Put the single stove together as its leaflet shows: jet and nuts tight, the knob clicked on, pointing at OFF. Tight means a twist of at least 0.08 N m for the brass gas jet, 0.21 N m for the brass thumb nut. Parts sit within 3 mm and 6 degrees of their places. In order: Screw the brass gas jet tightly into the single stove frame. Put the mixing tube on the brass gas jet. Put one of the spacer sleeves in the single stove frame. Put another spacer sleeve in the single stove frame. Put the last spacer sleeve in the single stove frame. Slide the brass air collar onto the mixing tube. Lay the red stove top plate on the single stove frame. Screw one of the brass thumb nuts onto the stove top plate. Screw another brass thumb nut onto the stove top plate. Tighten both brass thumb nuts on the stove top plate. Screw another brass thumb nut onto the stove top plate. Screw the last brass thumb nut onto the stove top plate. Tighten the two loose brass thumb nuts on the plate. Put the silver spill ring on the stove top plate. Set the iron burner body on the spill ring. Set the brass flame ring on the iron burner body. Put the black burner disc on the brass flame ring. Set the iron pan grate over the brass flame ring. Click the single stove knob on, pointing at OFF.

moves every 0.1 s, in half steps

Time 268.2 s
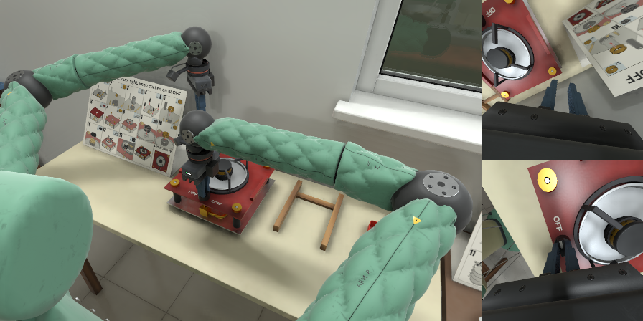C539 R472656404500600500547500589011e578594336 L466627468500600500461500592022e345601449

R499496498
hold
hold
hold
hold
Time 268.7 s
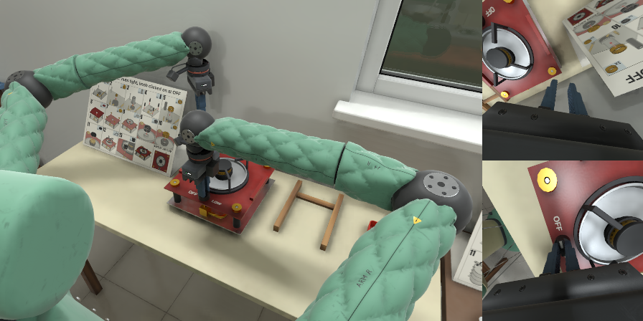C539 R472656404500600500546500589011e578594336 L466627468500600500461500592022e345601449

hold
R499494498
R499492498
hold
hold
R499494498
R499496498500500500515
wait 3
R501494497 L498498496
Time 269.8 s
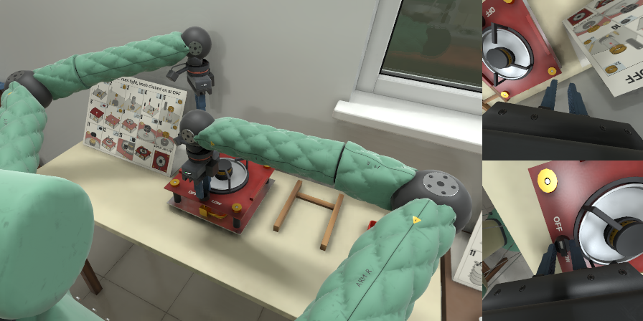C539 R472656404500600499546500589026e578594336 L465627468500600500461500592022e344601449

R501482497 L493498486500496500500
R504468494 L484498470500490500500
R515456475503494501500 L466498445500484500500
R528448456502482499500 L450502422500476500500
R542448438500452500500 L441502406500470500500e441508477
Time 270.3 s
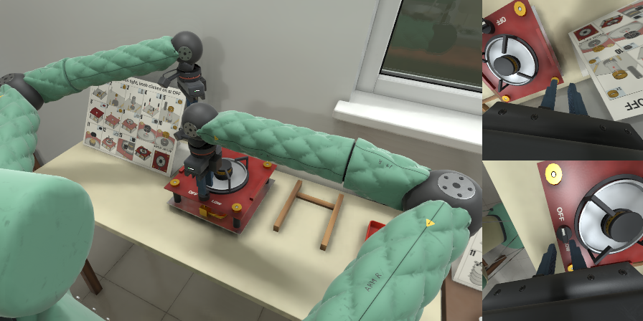C539 R475648400500600501541499591026e581590331 L459628458500600501451500587022e337603446

R552454427500424500500 L435504398500468500500e434510473
R562460416500412500500 L431506395500466500500e435512471
R566462410497412499500 L432508397498466501500e437514470
R566462410497416499500 L430508394498464501500e438510467
R558464420500426500500 L431506395498466501500
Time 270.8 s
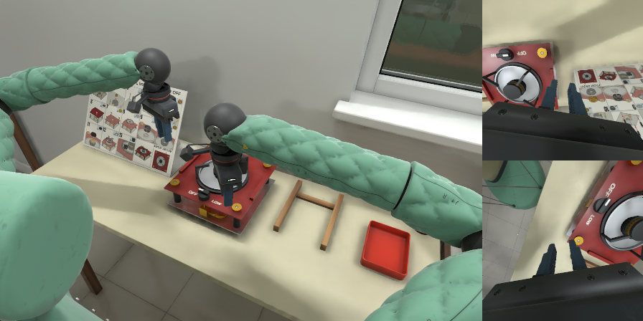C539 R491637378500600501468499595026e597592310 L441630431500600501426499568022e319605437

R546470434500440500500 L437504404498470501500
R537478447497454499500 L444504414498472501500
R526486466497470499500 L455504433498478501500
R516490477499482498500 L464504446498482501500
R506494489499492498500 L476500463498488501500
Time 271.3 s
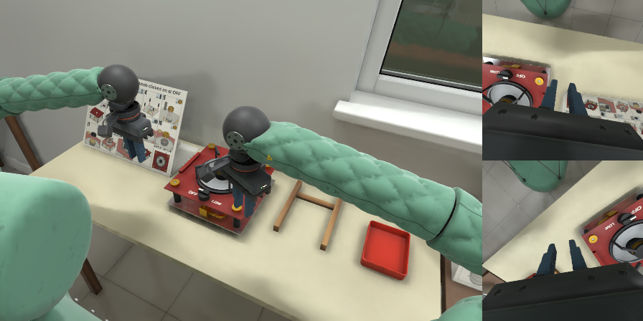C539 R500632366500600501435500576026e604595298 L427632411500600501413499549022e307608430

L486498475498494501500
L494498487
R501498497 L499498494500498500500
hold
hold
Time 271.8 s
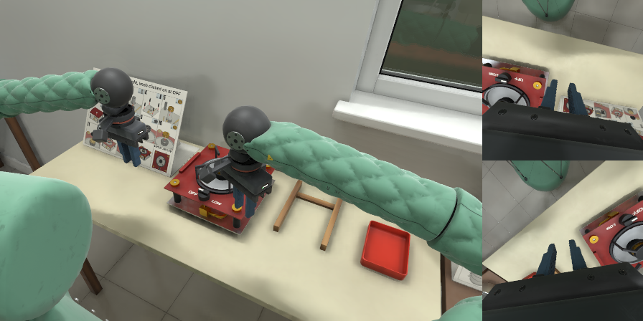C539 R500632366500600500434500575026e604595298 L425632408500600501411500546022e306608429

hold
hold
hold
hold
hold
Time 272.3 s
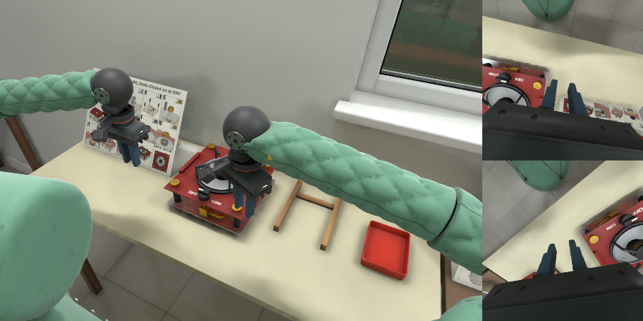C539 R500632366500600500434500575026e604595298 L425632408500600501411500546022e306608429

hold
hold
hold
hold
hold
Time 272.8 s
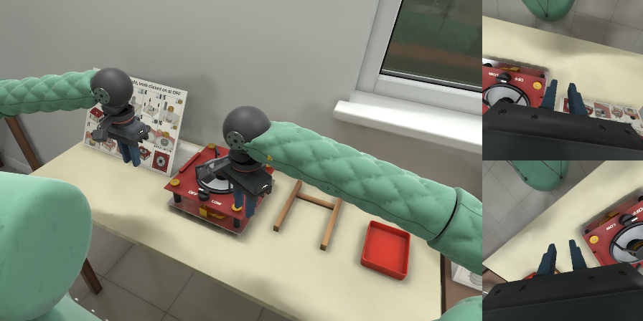C539 R500632366500600500434500575026e604595298 L425632408500600501411500546022e306608429

done
